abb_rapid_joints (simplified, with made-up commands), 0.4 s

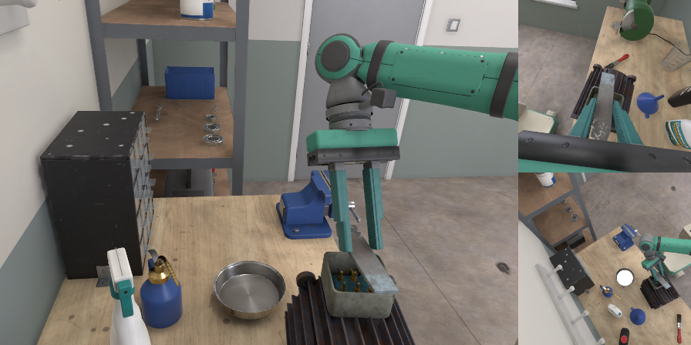R joints -62 112 88 101 -89 -112 46, 581 276 277, -10 55 -83, 98 17 0, 36. Camera 759 734 626, -4 -89 -46, -100 2 5
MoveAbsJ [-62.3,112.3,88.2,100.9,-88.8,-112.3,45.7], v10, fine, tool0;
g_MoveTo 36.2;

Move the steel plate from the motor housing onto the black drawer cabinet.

MoveAbsJ [-62.1,112.9,88.2,100.8,-89.0,-112.5,45.7], v20, fine, tool0;
g_MoveTo 26.2;
